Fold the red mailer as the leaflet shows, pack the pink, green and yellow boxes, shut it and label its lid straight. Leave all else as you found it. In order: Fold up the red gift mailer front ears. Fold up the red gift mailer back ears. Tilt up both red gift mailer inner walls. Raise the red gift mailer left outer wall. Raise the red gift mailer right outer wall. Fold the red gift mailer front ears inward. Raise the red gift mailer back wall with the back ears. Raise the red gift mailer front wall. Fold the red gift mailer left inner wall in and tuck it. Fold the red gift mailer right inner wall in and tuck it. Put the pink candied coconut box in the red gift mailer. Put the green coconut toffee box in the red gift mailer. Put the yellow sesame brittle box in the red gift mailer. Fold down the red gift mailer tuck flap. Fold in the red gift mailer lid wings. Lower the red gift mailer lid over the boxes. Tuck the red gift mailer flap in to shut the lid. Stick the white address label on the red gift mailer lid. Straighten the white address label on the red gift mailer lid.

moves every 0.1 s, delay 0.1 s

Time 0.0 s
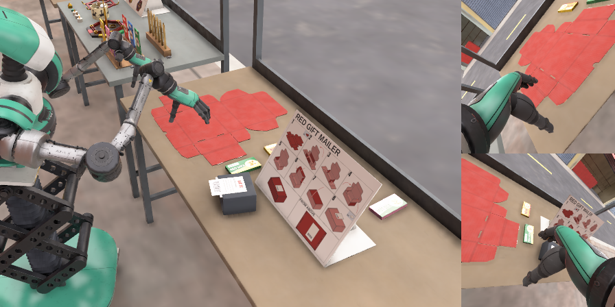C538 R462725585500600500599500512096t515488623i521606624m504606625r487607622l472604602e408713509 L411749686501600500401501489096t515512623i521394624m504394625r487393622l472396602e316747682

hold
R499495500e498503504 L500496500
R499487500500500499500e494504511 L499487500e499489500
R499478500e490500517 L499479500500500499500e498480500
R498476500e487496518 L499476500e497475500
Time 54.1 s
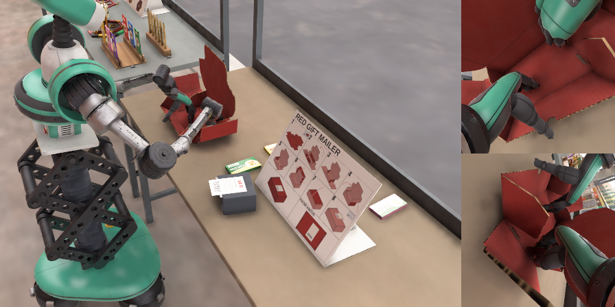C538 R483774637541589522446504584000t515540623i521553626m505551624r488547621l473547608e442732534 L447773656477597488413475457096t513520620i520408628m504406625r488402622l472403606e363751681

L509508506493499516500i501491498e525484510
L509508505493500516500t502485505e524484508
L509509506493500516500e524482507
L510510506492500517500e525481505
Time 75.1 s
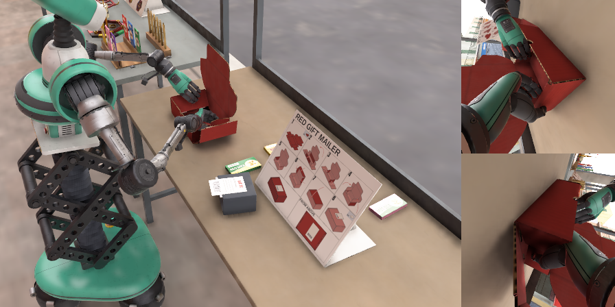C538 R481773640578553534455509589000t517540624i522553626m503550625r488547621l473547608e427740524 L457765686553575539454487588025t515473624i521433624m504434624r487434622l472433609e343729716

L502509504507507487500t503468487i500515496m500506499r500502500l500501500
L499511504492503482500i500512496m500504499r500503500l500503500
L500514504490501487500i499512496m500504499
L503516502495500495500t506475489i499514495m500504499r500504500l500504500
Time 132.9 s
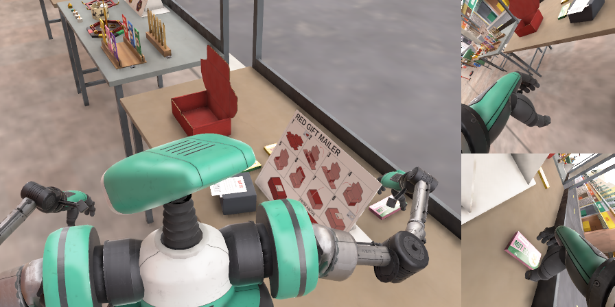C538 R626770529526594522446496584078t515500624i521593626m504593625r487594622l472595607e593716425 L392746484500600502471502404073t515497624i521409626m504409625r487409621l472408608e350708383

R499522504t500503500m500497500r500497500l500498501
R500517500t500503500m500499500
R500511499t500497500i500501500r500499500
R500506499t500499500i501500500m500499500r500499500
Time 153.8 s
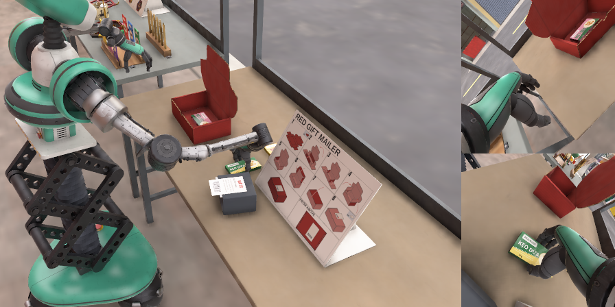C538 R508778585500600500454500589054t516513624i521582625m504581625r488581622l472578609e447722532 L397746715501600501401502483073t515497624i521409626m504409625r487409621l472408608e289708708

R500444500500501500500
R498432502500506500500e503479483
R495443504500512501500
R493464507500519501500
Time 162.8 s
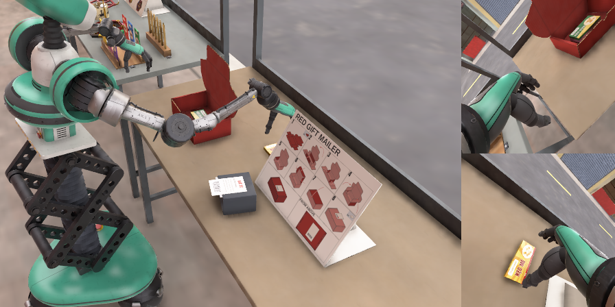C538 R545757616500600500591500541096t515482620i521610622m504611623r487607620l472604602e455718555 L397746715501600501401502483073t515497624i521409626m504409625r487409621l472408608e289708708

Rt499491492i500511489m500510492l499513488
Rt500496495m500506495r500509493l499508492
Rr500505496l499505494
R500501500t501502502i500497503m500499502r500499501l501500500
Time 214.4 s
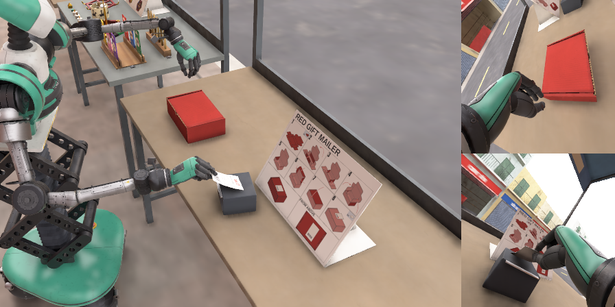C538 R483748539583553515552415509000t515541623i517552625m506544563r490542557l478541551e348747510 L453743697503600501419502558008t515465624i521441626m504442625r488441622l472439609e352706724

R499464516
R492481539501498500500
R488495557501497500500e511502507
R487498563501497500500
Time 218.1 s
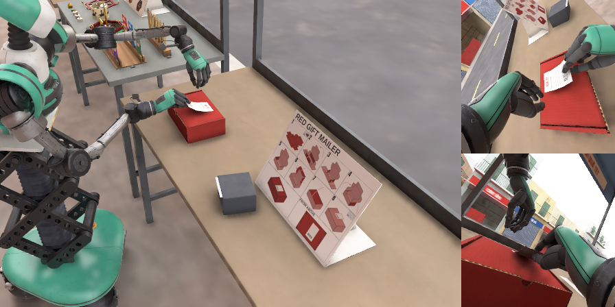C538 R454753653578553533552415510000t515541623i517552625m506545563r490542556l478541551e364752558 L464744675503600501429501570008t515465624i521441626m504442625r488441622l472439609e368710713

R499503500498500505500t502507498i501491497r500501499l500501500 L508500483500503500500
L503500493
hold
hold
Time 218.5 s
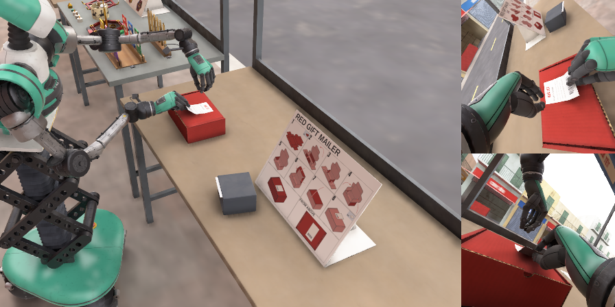C538 R453755652575559531558419512000t515541623i517552625m506545562r490543556l478542551e364752558 L468744668503600501433501574008t515465624i521441626m504442625r488441622l472439609e373711708

hold
Rt503508497i502490496
L503510493
L509528479
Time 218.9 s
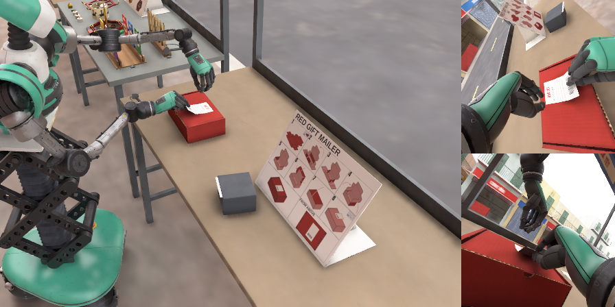C538 R453755652575559531558419512000t515541623i517552625m506545562r490543556l478542551e364752558 L468744668503600501432501574008t515465624i521441626m504442625r488441622l472439609e372711708

L511538475
L507533484
L501522496
L499513500
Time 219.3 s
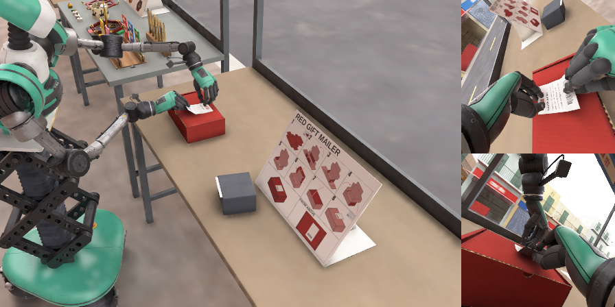C538 R453755652575559531558419512000t516541623i517552625m506545562r490543556l478542551e364752558 L471756661503600501432501574008t515465624i521441626m504442625r488441622l472439609e375715702

L498510502
hold
L499509501501500501500
hold
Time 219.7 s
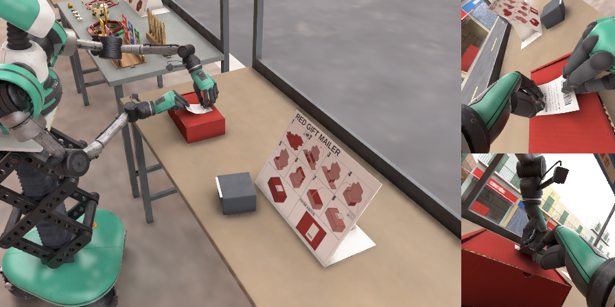C538 R453755652575558531558419512000t516541623i517552625m506545562r490543556l478542551e364752558 L471757660504600501432502574007t515464624i521442625m504442625r488441622l472439609e375716702

hold
R503500501498500505500t501504499i501495499 L499501502e500496503
R506500502496500509500t500501500i500499500 L498493502i501499500
R507498502496500510500t500499500i500501500e509495504 L489489505
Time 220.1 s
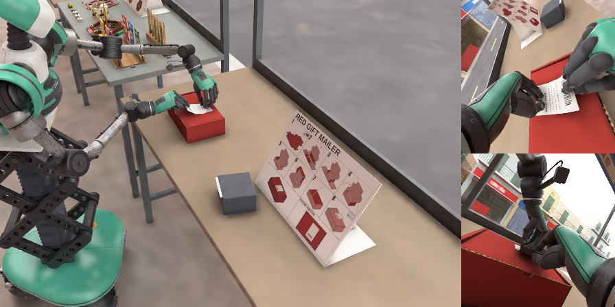C538 R453755653573560531560421513000t516541623i517552625m506545562r490543556l478542551e364752558 L471757660503600501432502574008t515464624i521442626m504442625r488441622l472439609e375716702

R505498501496500508500t500501500i500499500e512494501 L480491506
R503498501497500505500t500500499i500500499 L480503506
R503498501499500503500i500499499 L489512503i499500500
R503498501t500495500i499505499e506497500 L497514501
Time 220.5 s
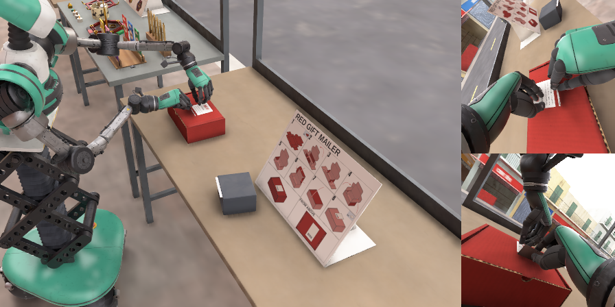C538 R455755653566570527568429517000t516539624i517553626m506545562r490543556l478542551e368750559 L465755663503600502432501574008t515465624i522441625m504442625r488441622l472439609e370715708

R503498500t499488501i498513499m500499505r500499504l500498503e508496497 L500510500
R502498500t499487501i498513500r500499503l500499503e508495496 L500509501
R501498500t499488500i499508500m500499508r500498507l501498506e507496496
R501496500t499491500i499502501r500499504l501499503
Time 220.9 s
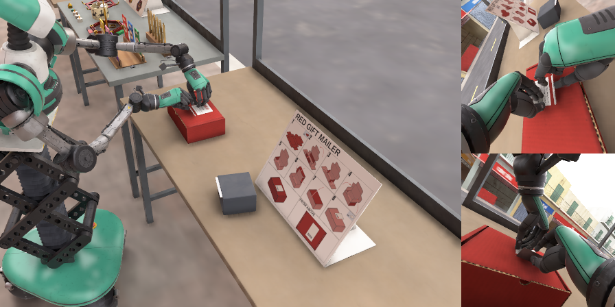C538 R456754653565570528569429517008t516531624i516562624m506544566r490542558l478541553e371748559 L464758663504600501432502574008t515465624i521442625m504442625r488441622l472439609e369716708

R501493500m500501504
R500489500m500500502r500500502l500500502
R498487500t499502500m500500502r500500502
R495485499t499504500m500500502r500500502 Lt500499500i501498501
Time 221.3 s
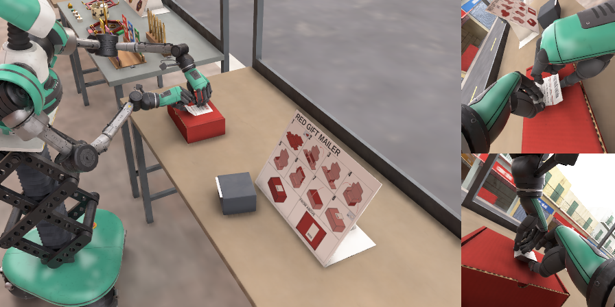C538 R456752653565571527569430517019t515520624i515565626m506544571r490541562l478540556e372748558 L465758662504600501432502574008t515465624i521443625m504442625r488441622l472439609e369716708

R493484498t499506499m500500502r500500502l500500502 Li501496502
R494487498t499506499r500500502 L498510502
Rt499506499 Li500495502
Rt499505499l501499501
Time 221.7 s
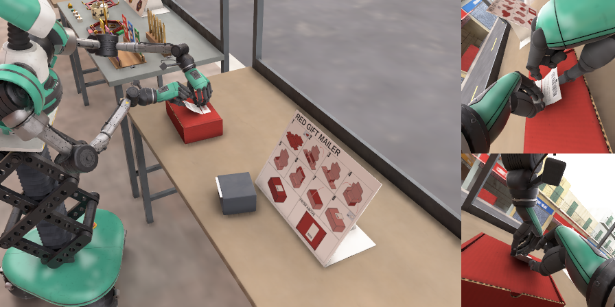C538 R454747653565570528569429517016t515524624i515565626m507543574r490541565l478540559e372748558 L465758663504600501432502574007t515464624i521443625m504442625r488441622l472439609e369716708

Rt499505499
Li500496501
Rt498503500
Li500495501
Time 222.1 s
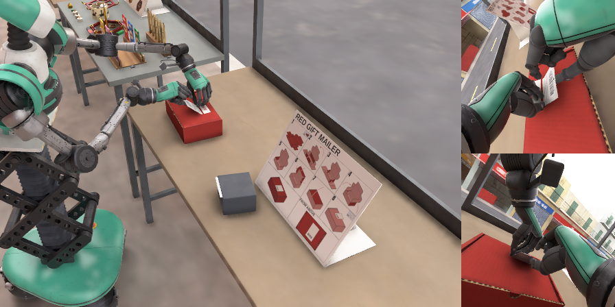C538 R454747653565570528569429517011t515528624i515565625m507543574r490541566l479539560e372748558 L464758663504600501432502574007t515464624i521443625m504442625r488441622l472439609e369716708

hold
hold
Rt500501500 Li500495502
R500498500 Lt501502501
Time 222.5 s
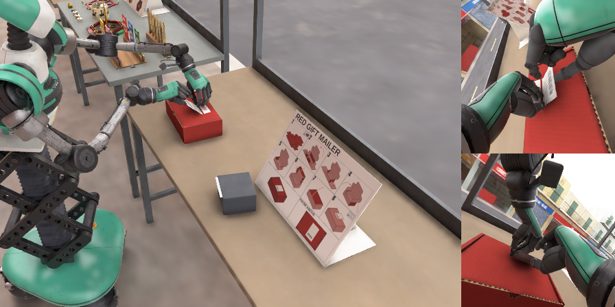C538 R454747652565570528569429517010t514529624i515565625m507543574r490541566l479539560e372748558 L464758663504600501432502574007t515463624i521442625m504442625r488441622l472439609e369716708

R499493500t500499500
R498488500
R497484500t500501499
R496484498 Lt501502500
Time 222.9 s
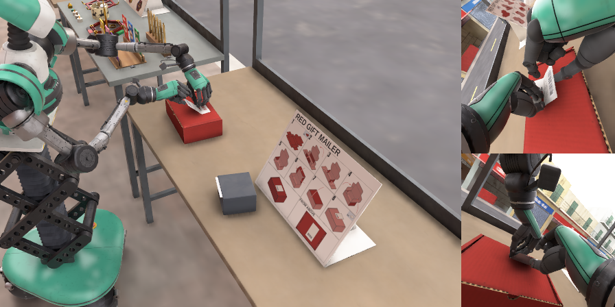C538 R454745652565571527569430517013t515526625i515565625m507543574r490541566l479539560e372748558 L464758662504600501432502574007t515464625i521443625m504442625r488441622l472439609e369716708

R495484498
R494484498t500506498e504498497 Li500494501
R492484498t499508498 Li500493502
R492485497t499510498 Lt500499500
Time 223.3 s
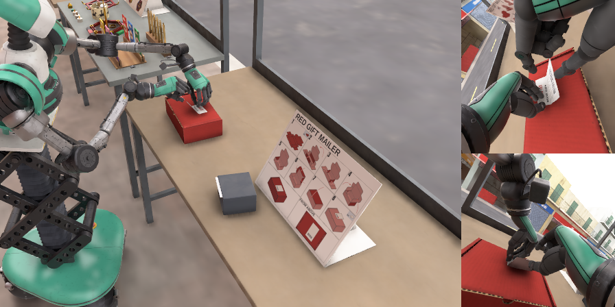C538 R452741652565571527569430517018t515522625i515565625m507543574r490541566l479539560e373747557 L465757662504600500433503574008t515466624i521444625m504442625r488441622l472439609e369716708

Rt499510498 Li500492503
R498495499t499511497
hold
Rt500507498
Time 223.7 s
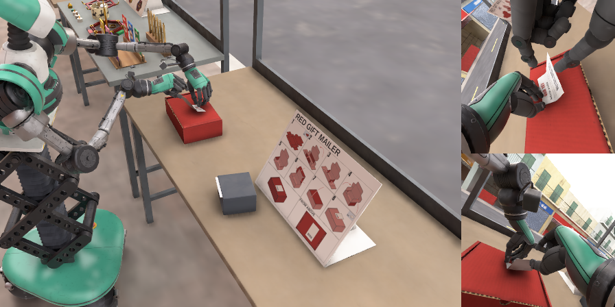C538 R451737651565570528569429517012t515527624i515565625m507543574r490541566l479539560e373747557 L465757662504600500432503574008t516465624i521442626m504442625r488441622l472439609e369716708

Rt501499501
Rt501496502 Li501496500
Lt499501500
Li501497500
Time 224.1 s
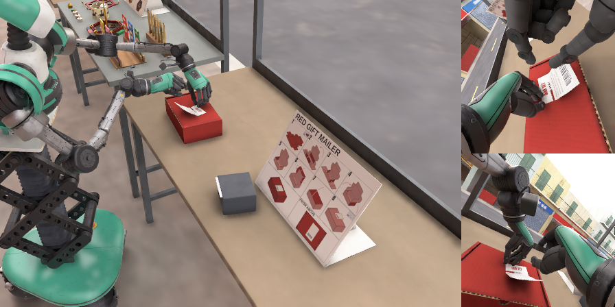C538 R450737651565570528569429517008t515531624i515565625m507543574r490541566l479539560e373747557 L464758663504600501432502574008t515464624i521440626m504442625r488441622l472439609e369716708

hold
Li501499500
hold
R498503500500498499500t500499500 L499507500t499499500i500501500
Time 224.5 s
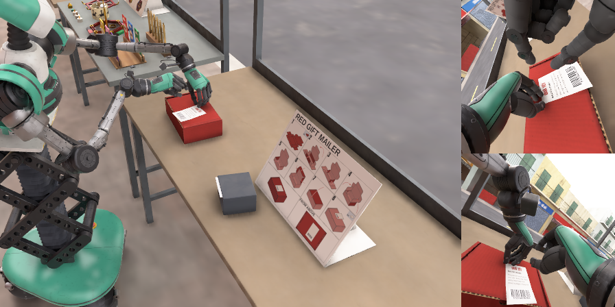C538 R450737651565570528569429517010t515529624i515565625m507543574r490541566l479539560e373747557 L464758663504600501432502573009t516464624i521439626m504442625r488441622l472439609e369716708

R491511497500494496500 L499500500t500494499i499504499m500501500
R484519495500490493500i500501500 L499493501t501490497i499507498m500502499
R480522493500488491500 L497487505t500502501i500502500m500500501
R479523493500488491500 L494485511
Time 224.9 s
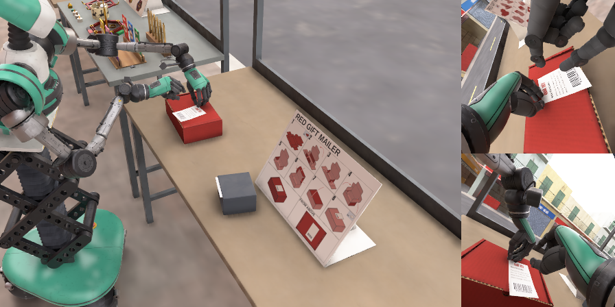C538 R447741650567567532564426522011t515529624i515565626m507543574r490541566l479539560e371749551 L464757663503600501432501574002t515459623i521443625m504442625r488441622l472439609e369716708

R480528493501490491500 L488491520t499507502m500499501
R484533495502492491500t500499500e482507480 L486499524
R489537497502496492500e482506490 L489508521
R495534498502498495500 L493512513
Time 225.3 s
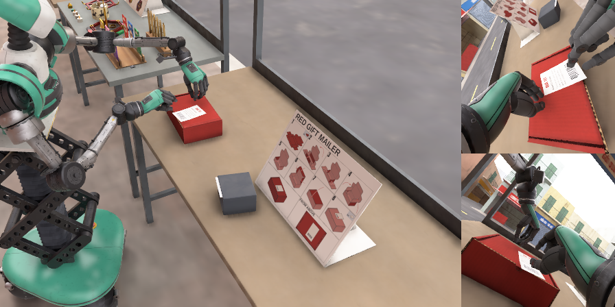C538 R439751648570558543550418529011t515528624i515566626m507543574r490541566l479539560e364753540 L460753670503600502432501574008t515464625i521442625m504442626r488441622l472439609e365714713

R500522502502499497500 L497513506
R505509503 L499509502
R506502504 L500505500
R505500502
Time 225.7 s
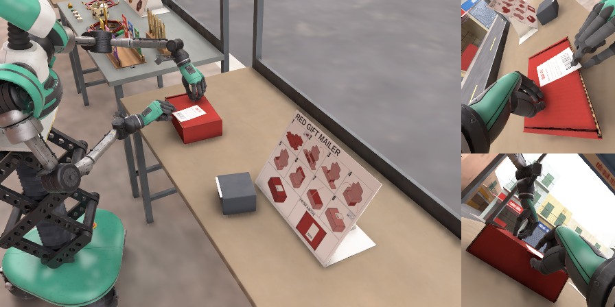C538 R438761648572553545545415528012t515528624i515566626m507543574r490541566l479539560e360754540 L459758673503600501432501574008t515465625i521442625m504442626r488441622l472439609e362715714

R503500501
hold
hold
R500495501
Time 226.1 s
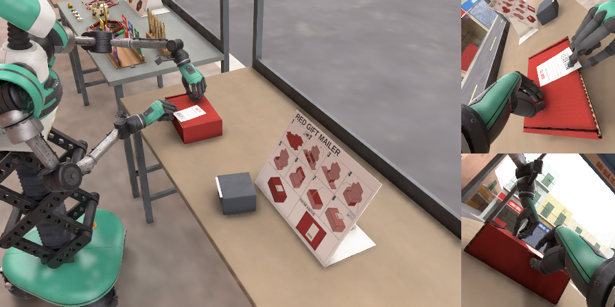C538 R440761649572553545545415528012t515528624i515566626m507543574r490541566l479539560e361753541 L459758673503600501432501574008t515465624i521442625m504442626r488441622l472439609e362715714

R500490501
R501488501
R501490500
R502491500
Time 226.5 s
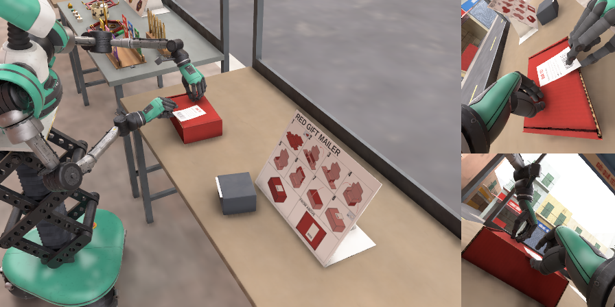C538 R440757649572553545545415528012t515528624i515566626m507543574r490541566l479539560e361753541 L459758673503600501432501574008t515465624i521442625m504442626r488441622l472439609e362715714

R504492500
R506494500
R507495499 Li500501500
R508496498t500504500
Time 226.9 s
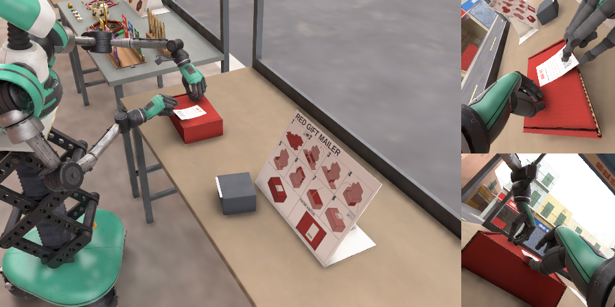C538 R441755649572553545545415528015t515525625i515566626m507543574r490541566l479539560e362753541 L459758674503600501432501574007t515464624i521442626m504442626r488441622l472439609e362715714

R508498498t500502500
Lt501501500
hold
hold
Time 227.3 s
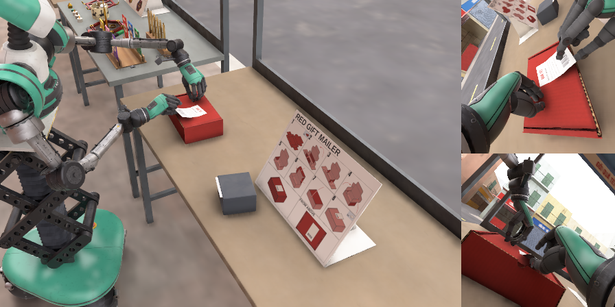C538 R444754648572553545545415528012t515528625i515566626m507543574r490541566l479539560e364752541 L459758673503600501432501574008t515465624i521442626m504442626r488441622l472439609e362715714

hold
Li500500499
hold
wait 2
R502500497 Li500500501
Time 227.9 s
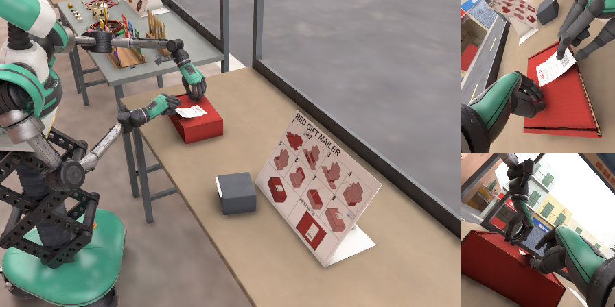C538 R444754648572553545545415528012t515528625i515566626m507543574r490541566l479539560e364752541 L459758673503600501432501574008t515465624i521442625m504442626r488441622l472439609e362715714

R504500494
R506500491
R507500490
R507500491
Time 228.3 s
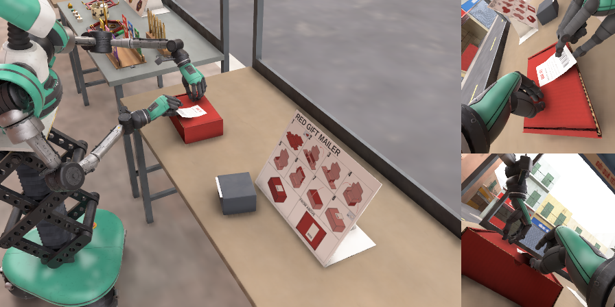C538 R446754646572553545545415528012t515528625i515566626m507543574r490541566l479539560e364752540 L459758673503600501432501574008t515465624i521442626m504442626r488441622l472439609e362715714

R505499493 Lt499500500i500499500
hold
R501500498
hold
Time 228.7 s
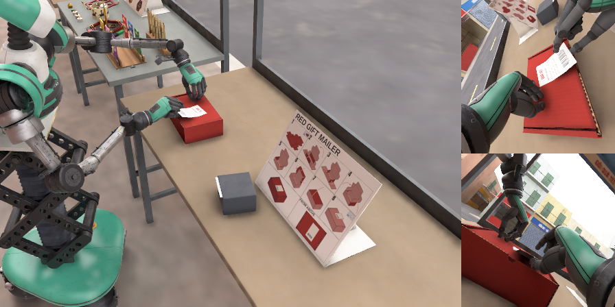C538 R447754643572553545545415528012t515528625i515566626m507543574r490541566l479539560e364752538 L459758673503600501432501574008t515465624i521442625m504442625r488441622l472439609e362715714

hold
R499501500t500502500i500497500
R499502500t500505499i501495499m500500499r500500499l500500499
R498503500t500502500i500498500m500500501r500499500
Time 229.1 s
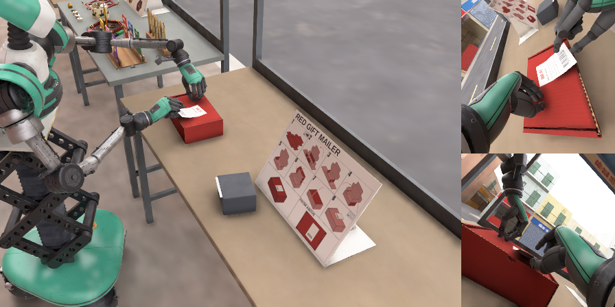C538 R447754643572553545545415528010t515529625i515565626m507543574r490541566l479539560e364752537 L459758673503600501432501574008t515465624i521442625m504442625r488441622l472439609e362715714

R499503499t500505500i501495500
R498503499i500497500r500500501 Lm500500499
R499503499t499504500i500495500
R498503499t499505500i500495500l500500501
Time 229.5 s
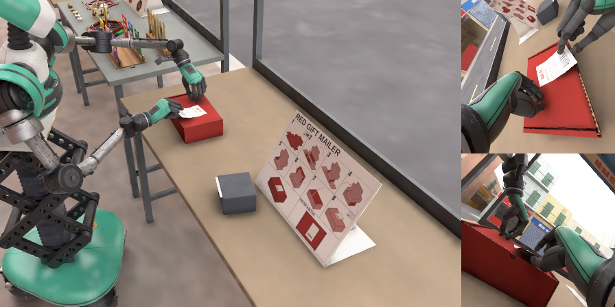C538 R446755643572553545545415528003t515534624i516560625m507543575r490540566l479539559e363752537 L459758673503600501432501574008t515465624i521442625m504442625r488441622l472439609e362715714

R499502499t500505500 Li500499500
Rt500505500i500495500 Lm500500501
R500500500t500505500i500495500
Rt500505500i501495500
